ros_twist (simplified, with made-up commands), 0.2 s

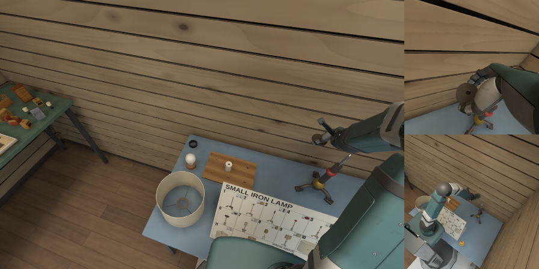R 622 -114 1072, 30 31 -90, 71 -70 0, 50, tips 16 13 124, 24 78 126, 6 78 126. Base. Camera 12 197 1693, 60 20 -78, 32 -95 0

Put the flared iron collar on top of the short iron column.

twist: {linear: {x: -0.048, y: -0.210, z: 0.092}, angular: {x: 0.01, y: 0.00, z: -0.38}}
gripper: {position: 0.035}
thumb: {thumb_x: 0.000, thumb_y: 0.000, thumb_z: 0.000}
index: {index_x: 0.000, index_y: 0.000, index_z: 0.000}
middle: {middle_x: 0.000, middle_y: 0.000, middle_z: 0.000}
cmd_vel: {linear: {x: 0.000, y: 0.000}, angular: {z: 0.00}}
